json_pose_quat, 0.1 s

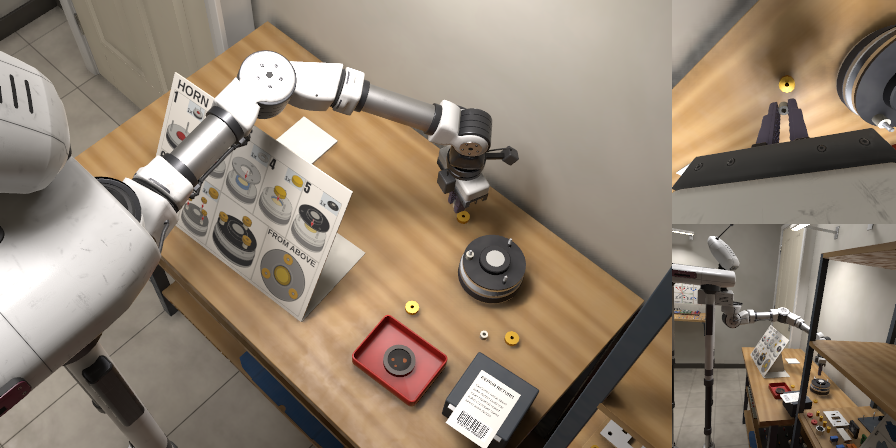R 828 -208 864, 1 1 -100, -37 -93 -1, 13. Base. Camera 62 -655 2195, 36 37 -85, 70 -72 -1
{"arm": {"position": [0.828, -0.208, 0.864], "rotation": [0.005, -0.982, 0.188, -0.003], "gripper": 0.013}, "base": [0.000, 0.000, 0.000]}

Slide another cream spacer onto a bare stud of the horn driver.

{"arm": {"position": [0.825, -0.256, 0.894], "rotation": [0.006, -0.994, 0.110, -0.002], "gripper": 0.009}}
